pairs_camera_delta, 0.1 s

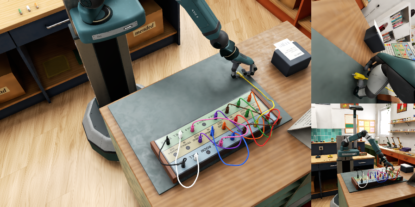R 391 -115 1449, 10 82 57, 99 -13 0, 19, tips 17 23 106, 17 71 107, 7 43 75. Base. Camera 1147, -7 -58 -81

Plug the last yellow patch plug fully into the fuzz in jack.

position x=-2 y=-1 z=+1 rotation rx=-1.2 ry=-0.7 rz=-1.2 grip=-4 thumb thumb_x=+0 thumb_y=+3 thumb_z=-1 index index_x=+0 index_y=-3 index_z=-1 middle middle_x=+0 middle_y=+0 middle_z=-1 | base forward=+0 left=+0 turn_left=+0.0
